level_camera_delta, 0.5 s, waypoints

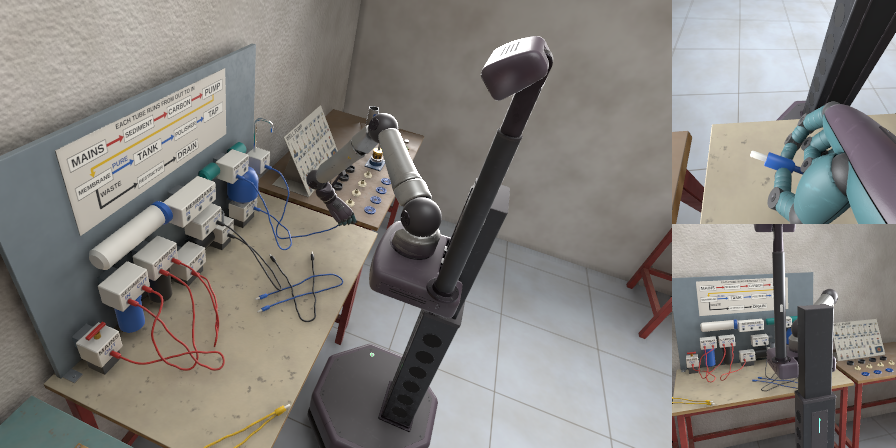R 205 1075 1398, 31 88 37, 69 6 -72, 1, tips 18 35 105, 19 57 108, 6 44 63, -10 42 57, -22 41 51. Base. Camera 1161, 9 62 78, 99 -14 0

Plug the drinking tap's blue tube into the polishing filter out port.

R412424468505424509499t502515492i502484490m500500500r500500500l501500500 B500500500
